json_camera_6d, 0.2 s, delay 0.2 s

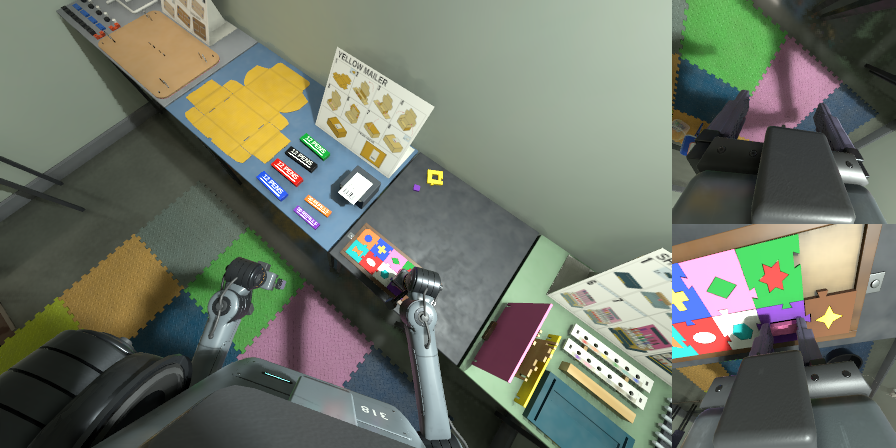R 223 215 770, 0 31 95, 75 63 -21, 36. L -228 189 755, 0 31 95, 96 27 -9, 94. Base. Camera 835, 0 -31 -95
{"right": {"position": [0.223, 0.215, 0.770], "rotation": [0.664, -0.710, 0.235, 0.748, 0.631, -0.207], "gripper": 0.036}, "left": {"position": [-0.228, 0.189, 0.755], "rotation": [0.288, -0.909, 0.302, 0.958, 0.274, -0.091], "gripper": 0.094}, "base": [0.000, 0.000, 0.000]}

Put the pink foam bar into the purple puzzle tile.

{"right": {"position": [0.223, 0.216, 0.774], "rotation": [0.664, -0.710, 0.235, 0.748, 0.631, -0.207], "gripper": 0.026}, "left": {"position": [-0.228, 0.189, 0.755], "rotation": [0.288, -0.909, 0.301, 0.958, 0.274, -0.091], "gripper": 0.094}, "base": [0.000, 0.000, 0.000]}
